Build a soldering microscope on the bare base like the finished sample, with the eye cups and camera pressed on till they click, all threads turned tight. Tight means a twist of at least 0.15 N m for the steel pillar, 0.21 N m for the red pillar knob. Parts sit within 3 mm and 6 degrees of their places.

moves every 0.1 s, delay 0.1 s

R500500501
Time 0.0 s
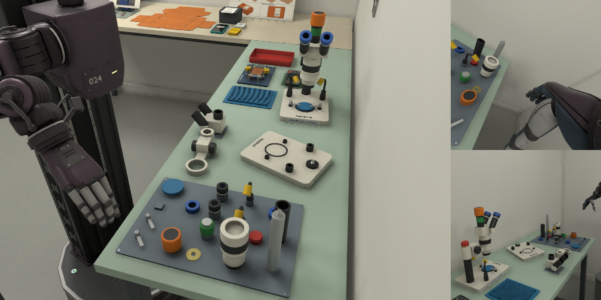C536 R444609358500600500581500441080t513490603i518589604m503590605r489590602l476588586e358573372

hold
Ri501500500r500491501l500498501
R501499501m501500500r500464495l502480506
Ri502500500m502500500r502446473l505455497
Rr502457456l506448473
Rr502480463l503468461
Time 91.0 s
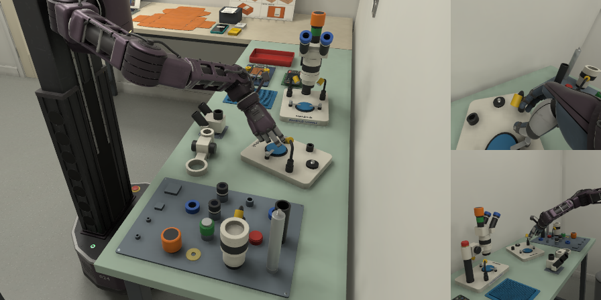C536 R537640453551584517524505403025t513520604i520557605m505559605r492534555l482533550e455578436

hold
Ri500502500
Ri500502500
Ri500502500
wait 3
Ri500499500
hold
hold
R498498501t500493500i500507500m500507500
R496496500t500489500i500511500m500511500
R496491499499499501500
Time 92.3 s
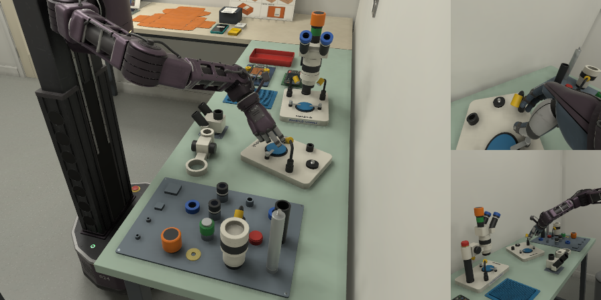C536 R537640453551584517524505403028t513519604i520560605m505560605r492534555l482533550e455578436

R497486499499498502500
R499483501498496505500
R501484501497493509500
R503487502496491512500e507482505
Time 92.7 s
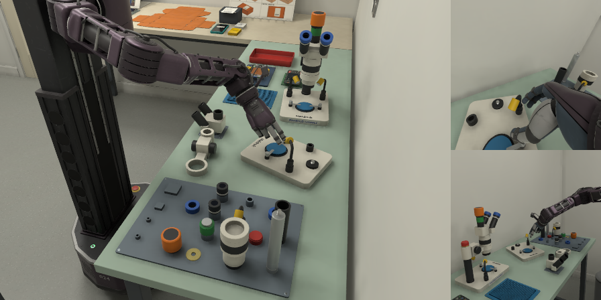C536 R535635453547586517527504404047t512509604i520569605m505569605r492534555l482533550e454575434

R505489503495489513500
R506490503494488513500
R506491504493489514500
R506492504492489513500
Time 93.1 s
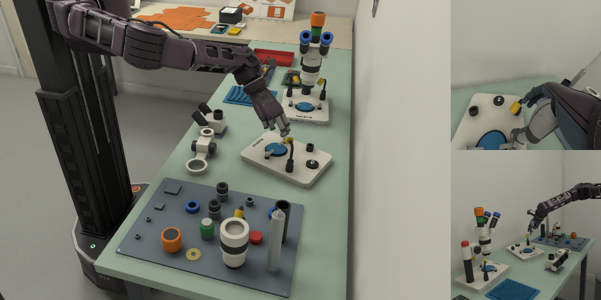C536 R537630453528595516541504409047t513509604i520569605m505570605r492534555l482533550e458568437

R507493505492488513500
R507496506492488513500
R508498506491488512500
R507501506490488511500
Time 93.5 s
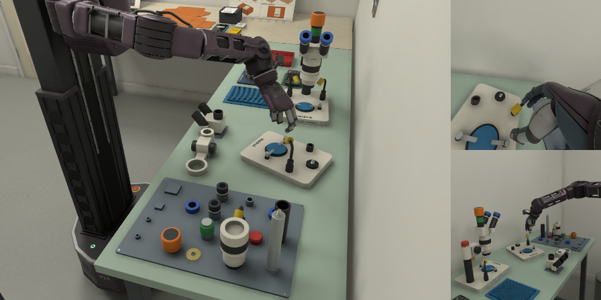C536 R539628455507599508555503417047t513509604i520569605m505570605r492534555l482533550e463565444

R506504505490488511500
R505506504490489510500
R504507504489489510500
R503509504488488509500
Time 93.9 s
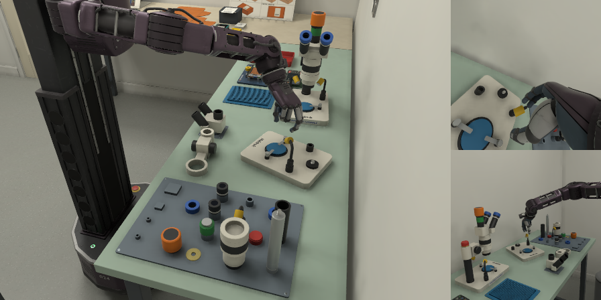C536 R542630456490599493569502427047t513509604i520569605m505570605r492534555l482533550e468567453

R502511503488488509500
R501514503489489508500
R501516503490489507500
R501515503492492505500
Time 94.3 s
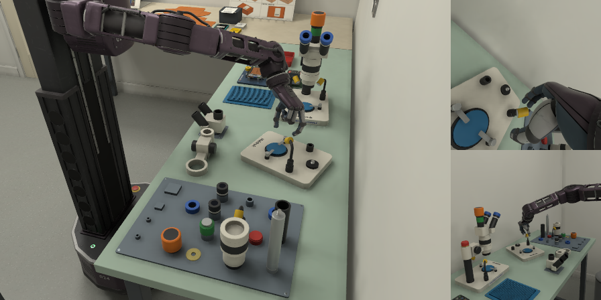C536 R543635456480594474580500440047t513509604i520569605m505570605r492534555l482533550e471570460

R500510502494495503500
R498505501497497501500
R496501501
R494500500500500500500
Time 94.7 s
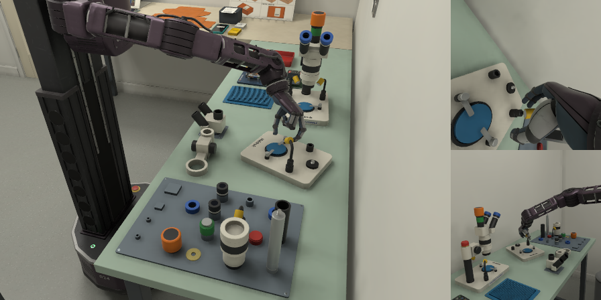C536 R543639456478591464585500447047t513509604i520569605m505570605r492534555l482533550e472574464

R493499500e499493495
R494499501
R496499502
Rm500498500
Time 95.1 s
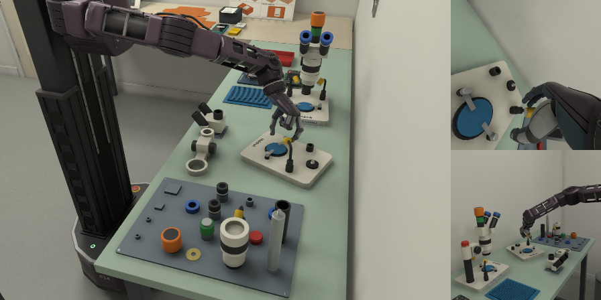C536 R541639456478591464585500448048t513509604i520569605m505571605r492534555l482533550e472572462

hold
hold
Rm500497500
Rm500496500
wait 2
R500498501t500505500i500495500m500499500
R501495501m500500499
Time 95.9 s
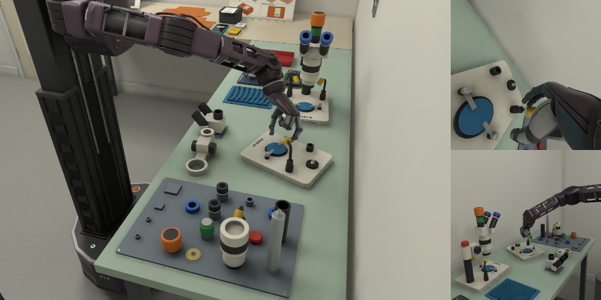C536 R540639456478591464585500447048t512509604i520569605m505571606r492534555l482533550e471572462

R502488500t500505500i500495500
R502482496499501501500t500504500i500496500
R501480485496503502500t500501500i500499500m500499500
R498482473494505504500t500507499i500497500m500495500r500500499l500500499
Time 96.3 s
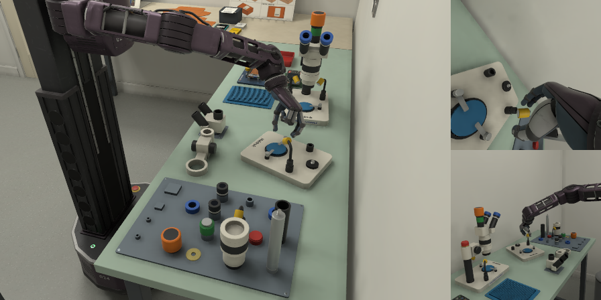C536 R541634455476590463584501447039t513515604i520563605m506571605r492534555l482533550e472570461

R493490461492507505500t500502500i500499500r500500501l501500500
R487500454491507507500m500496500r500500501
R481509451490506508500m500496500r500500501l500500501
R476514453490504508500i500499500m500500501
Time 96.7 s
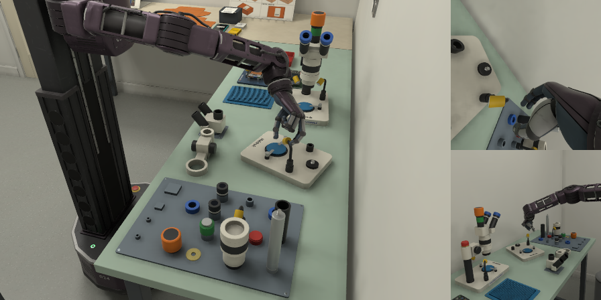C536 R538631437465583456579501439033t513517604i520561605m505566605r492534556l483533550e471570460

R473518454490502508500t501508499i500496500m500497500r500500499l500500499e490509483
R471519456490499508500t500499500i500501500l501500500e489508480
R470519458490496507500t500499500i500501500m500497500e487506476
R470519460491494507500i500502500
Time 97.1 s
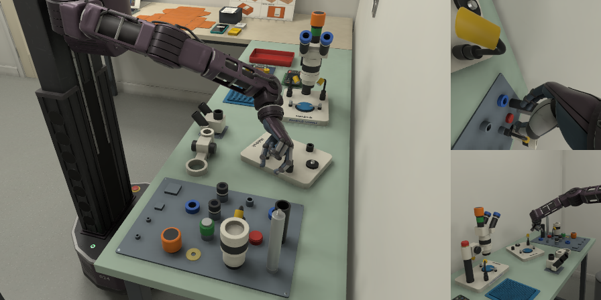C536 R526639417456571445578501438029t513520604i520560605m505563605r492534555l482533550e467575453

R472519463491493507500t500498500
R476517469492493506500e484512480
R483512479494495504500e487513485
R490507488497497502500
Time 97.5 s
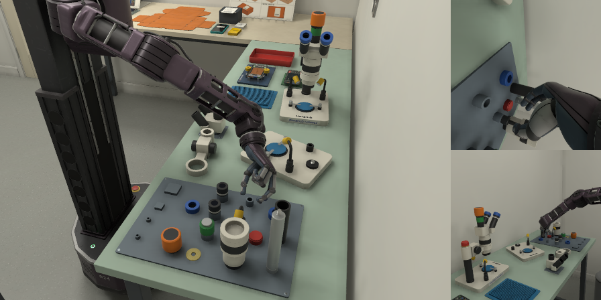C536 R515647401456559433584501446032t513517604i520561605m505562605r492534555l483533550e461578443

R496503496499498501500
hold
hold
hold
hold
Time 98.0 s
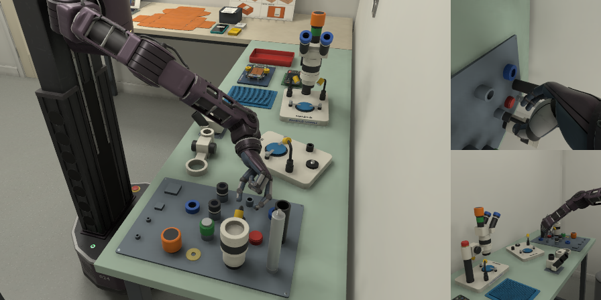C536 R514648398456557431585502448032t513517604i520561605m505562605r492534555l483533550e459580440

hold
R498502500
R497505498499500500500
R496509494
R495511492e493515498
R493512491e493515497
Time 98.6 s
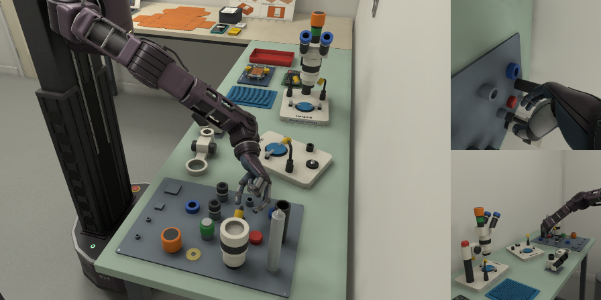C536 R513650397456557430585501447032t513517604i520561605m505562605r492534555l483533550e458582441

R493511490
R495507493
R496504497
hold
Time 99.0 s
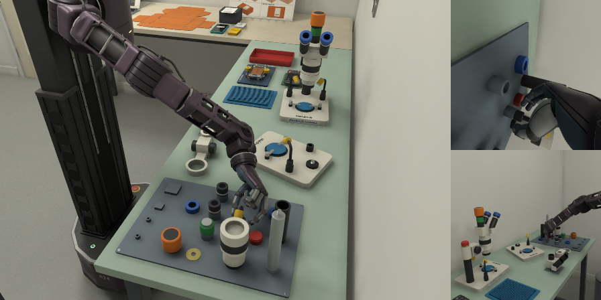C536 R511655393456557430585501447032t513517604i520561605m505562605r492534555l483533550e456587440

R499500500
hold
hold
Rt500505500i500495500m500495500
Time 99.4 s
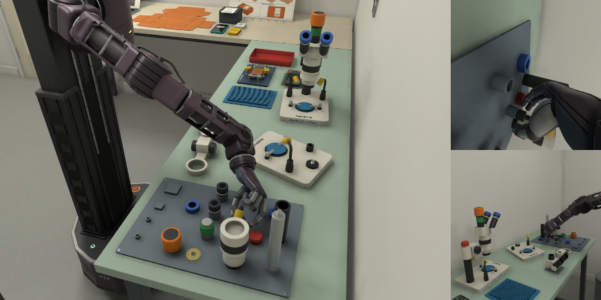C536 R510656392456557430585501447032t513517604i520561605m505562605r492534555l483533550e456588440

hold
Ri500495500m500495500
Rt500504500i500495500m500495500
Ri500495500m500495500
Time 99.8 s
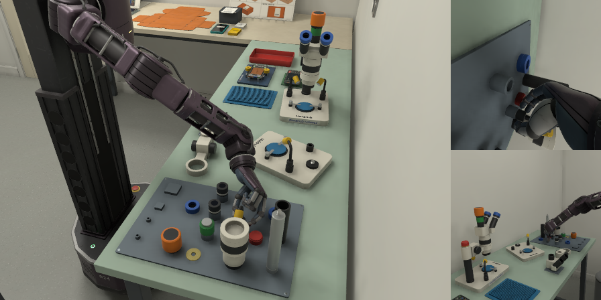C536 R510656392456557430585501447022t513521604i520556605m505556605r492534555l483533550e456588440

Rt500504500i500495500m500495500
Rt500504500i500495500m500495500
Rt500504500i500499500m500494500
Rt500503499i499497499m500498499
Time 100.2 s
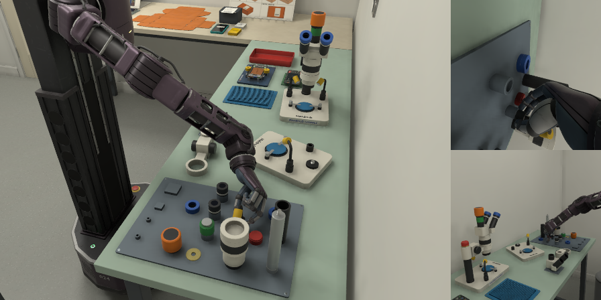C536 R510656392456557430585501448015t513524605i520552606m506552606r492534555l483533550e456588440

Rt501510497i499495498m499496497r500501498l500500498
Rt501515495i499492497m499493496r500500497
Rt501515495i499492497
Rt500511497i499494498m500494498r500500498l501500498
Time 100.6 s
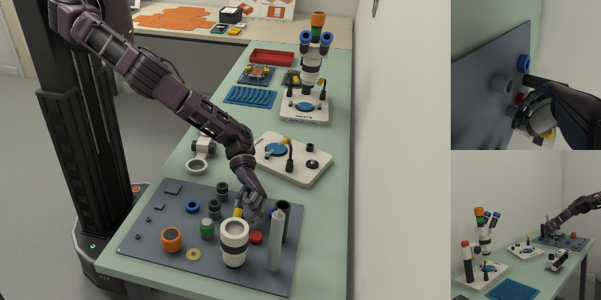C536 R510656392456557430585501448012t513526604i520551605m505551605r492534553l482533548e456588440

Rr500500498
Rr500500498l501500498
Rr500500498l500500498
hold
R499498501r500500498l500500498
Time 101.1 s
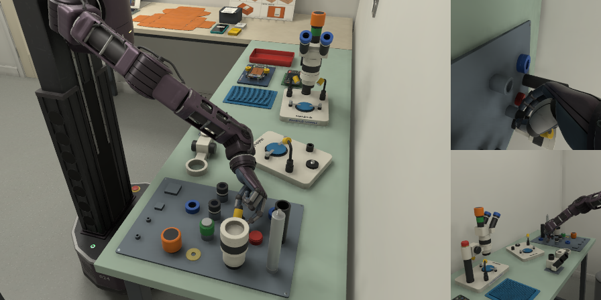C536 R510656392456557430585501448013t513526604i520551605m505551606r492534550l483533546e456588440

R499496501
R499494501
R499489501
R499483501r500501499l500501499
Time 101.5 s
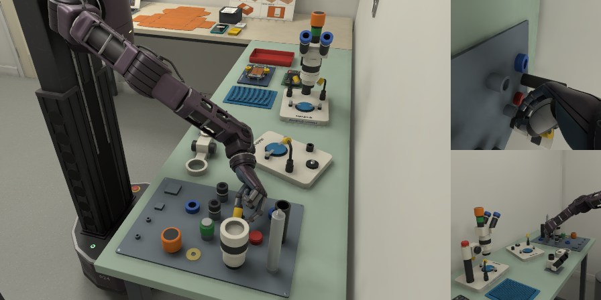C536 R510654392456557430585501447013t513526604i520551605m505551606r492533549l482533544e456587439

R498476502499499500500
R496470502499496500500
R493464503499491500500
R488460503499487500500m500493497r499501499l500501500e474462471
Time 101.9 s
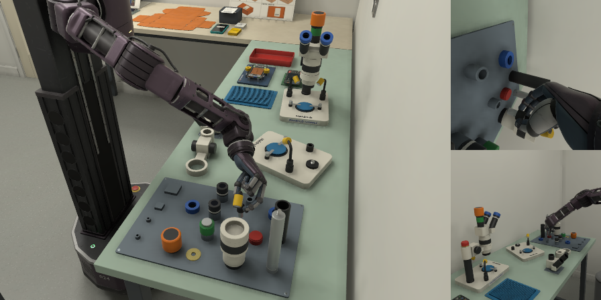C536 R510644393460556428587501451013t513526604i520551605m505551606r492534548l482534543e453579434

R484458505499485500500t501513496i499493498m500492496e467460471
R482457506499483501500t501515495i499492498
R483460507499484501500t502516495m499491496r500501499e457477475
R486465506499487500500e460487480
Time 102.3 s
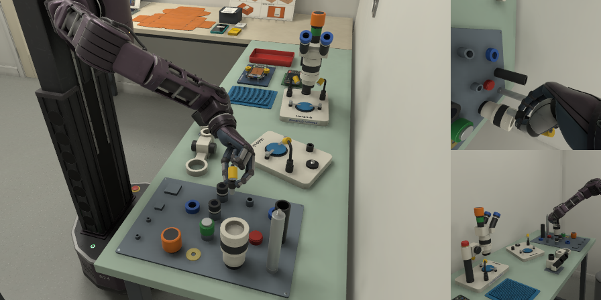C536 R504626394477555420596500473012t513525604i520550605m506551605r491535547l482535543e440563421

R491475504500491500500m499492496e473491488
R495485503500494500500
R498494503t501511497i499495499m500494498
R499497502i499495498
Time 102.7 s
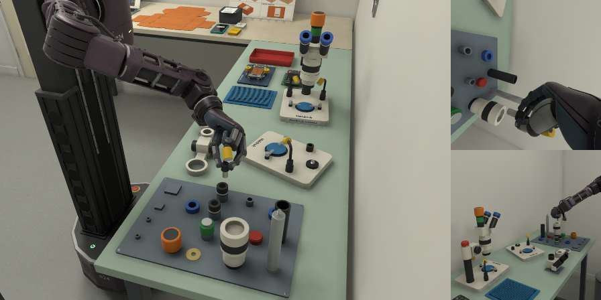C536 R500617395488555418599500485012t513525604i520550605m505550605r492536547l482535543e428559415

hold
Rm499494497
B501499500
B508494500
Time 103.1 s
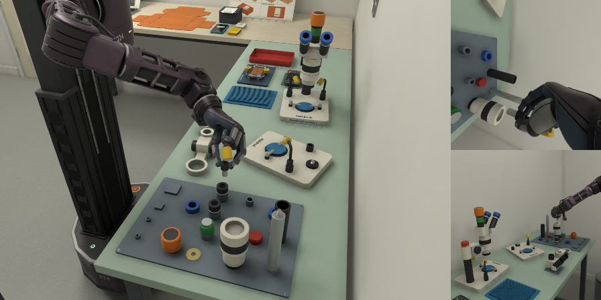C536 R500617396488555418599500485012t513525604i520550605m505551605r492536547l482535543e427558415

B519485500
R502502498 B529476500
B533473500
B528478500
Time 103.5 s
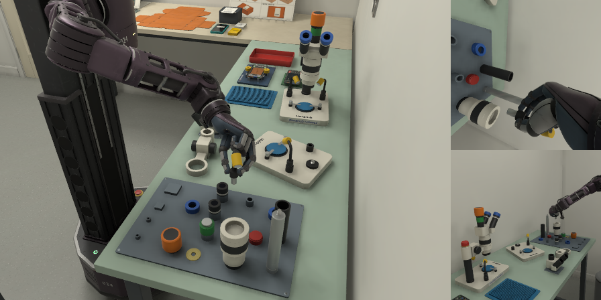C536 R507617386488555417599500485012t513525604i520550605m505550605r492536547l482535543e432559408

B516488500
hold
hold
hold
